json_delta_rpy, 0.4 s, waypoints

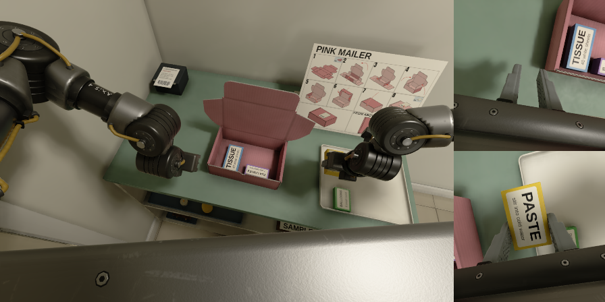R 392 -360 114, 38 -10 -92, -27 -96 -1, 51. L 437 96 130, 46 -15 -88, -31 -95 0, 24. Base. Camera 117 -5 730, 49 -3 -87, -6 -100 0

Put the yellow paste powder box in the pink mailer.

{"right": {"position": {"x": 56.4, "y": 155.8, "z": 10.2}, "rotation": {"roll": -0.2, "pitch": 0.3, "yaw": -2.1}, "grip": 0.45}, "left": {"position": {"x": -0.6, "y": 0.3, "z": 0.1}}}
